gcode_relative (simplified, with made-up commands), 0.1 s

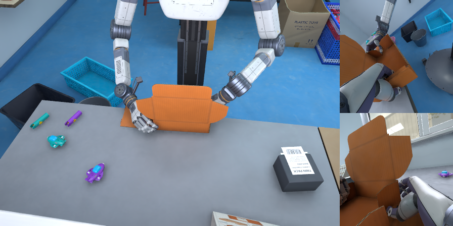R 411 -114 784, 20 84 -51, 92 2 40, 47, tips 19 18 124, 21 81 125, 4 78 125, -12 75 121, -27 77 109. L 331 110 780, 0 4 -100, -5 100 4, 4, tips 16 -38 124, 22 -56 125, 4 -57 125, -13 -57 122, -28 -56 109. Base. Camera 1093 57 1608, -67 -11 -74, -14 99 -1

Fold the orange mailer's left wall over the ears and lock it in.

T1 G91 G1 X0.6 Y-0.4 Z-0.9 A0.1 B0.1 C-0.7 S49.1
T2 G91 G1 X3.6 Y0.0 Z-1.1 A0.1 B0.0 C-0.7 S0.0
